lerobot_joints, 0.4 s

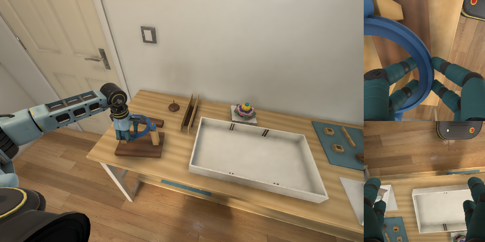R joints -32 83 61 131 -75 115 129, 308 -360 370, 0 0 -100, 0 100 0, 112, tips 19 -66 131, 19 66 131, -19 66 131, -19 -66 131. L joints 50 74 -60 103 -103 83 -143, 446 385 156, 3 1 -100, -98 -19 -3, 12, tips 19 14 130, 19 -14 131, -19 -14 130, -19 15 130. Torso joints 780. Base. Head 20 46. Camera 129 28 681, 65 24 -72, 34 -94 0
{"right_j1.pos": -31.6, "right_j2.pos": 83.4, "right_j3.pos": 60.5, "right_j4.pos": 130.7, "right_j5.pos": -74.6, "right_j6.pos": 115.3, "right_j7.pos": 129.3, "right_grip.pos": 100, "right_thumb_x.pos": 18.6, "right_thumb_y.pos": -65.8, "right_thumb_z.pos": 131.2, "right_index_x.pos": 18.6, "right_index_y.pos": 65.7, "right_index_z.pos": 131.2, "right_middle_x.pos": -18.6, "right_middle_y.pos": 65.7, "right_middle_z.pos": 131.2, "right_ring_x.pos": -18.6, "right_ring_y.pos": -65.7, "right_ring_z.pos": 131.2, "left_j1.pos": 49.9, "left_j2.pos": 73.8, "left_j3.pos": -59.7, "left_j4.pos": 102.6, "left_j5.pos": -103.4, "left_j6.pos": 82.8, "left_j7.pos": -142.6, "left_grip.pos": 11, "left_thumb_x.pos": 19.0, "left_thumb_y.pos": 14.2, "left_thumb_z.pos": 129.7, "left_index_x.pos": 18.6, "left_index_y.pos": -14.4, "left_index_z.pos": 130.9, "left_middle_x.pos": -18.6, "left_middle_y.pos": -13.9, "left_middle_z.pos": 130.2, "left_ring_x.pos": -18.6, "left_ring_y.pos": 15.2, "left_ring_z.pos": 130.3, "t1.pos": 779.6, "forward.pos": 0.0, "left.pos": 0.0, "turn_left.pos": 0.0, "pan.pos": 20.0, "tilt.pos": 45.7}

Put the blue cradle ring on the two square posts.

{"right_j1.pos": -31.6, "right_j2.pos": 83.4, "right_j3.pos": 60.5, "right_j4.pos": 130.8, "right_j5.pos": -74.6, "right_j6.pos": 115.3, "right_j7.pos": 129.3, "right_grip.pos": 100, "right_thumb_x.pos": 18.6, "right_thumb_y.pos": -65.8, "right_thumb_z.pos": 131.2, "right_index_x.pos": 18.6, "right_index_y.pos": 65.7, "right_index_z.pos": 131.2, "right_middle_x.pos": -18.6, "right_middle_y.pos": 65.7, "right_middle_z.pos": 131.2, "right_ring_x.pos": -18.6, "right_ring_y.pos": -65.7, "right_ring_z.pos": 131.2, "left_j1.pos": 48.9, "left_j2.pos": 73.3, "left_j3.pos": -60.3, "left_j4.pos": 101.9, "left_j5.pos": -104.3, "left_j6.pos": 81.2, "left_j7.pos": -142.7, "left_grip.pos": 0, "left_thumb_x.pos": 18.6, "left_thumb_y.pos": -11.8, "left_thumb_z.pos": 115.6, "left_index_x.pos": 19.6, "left_index_y.pos": 28.5, "left_index_z.pos": 97.0, "left_middle_x.pos": -17.6, "left_middle_y.pos": 27.0, "left_middle_z.pos": 97.4, "left_ring_x.pos": -17.6, "left_ring_y.pos": -26.9, "left_ring_z.pos": 99.3, "t1.pos": 779.6, "forward.pos": -0.2, "left.pos": 0.1, "turn_left.pos": 0.0, "pan.pos": 19.9, "tilt.pos": 45.8}
